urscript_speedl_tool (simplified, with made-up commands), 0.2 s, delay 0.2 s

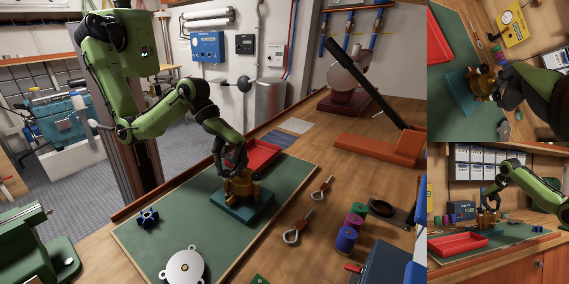R 18 325 431, -13 92 -37, 93 -1 -36, 11, tips 0 31 122, 25 54 124, 9 59 126, -10 43 56. Camera 1347, -3 48 88, 100 6 0

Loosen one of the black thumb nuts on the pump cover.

speedl(in_tool([-0.001, -0.001, 0.000, 0.00, 0.00, 0.00]), a=5)
rq_move(254)
set_thumb([0.023, 0.019, -0.011])
set_index([-0.006, -0.031, -0.008])
set_middle([0.001, -0.006, 0.007])
set_ring([0.000, 0.000, 0.000])
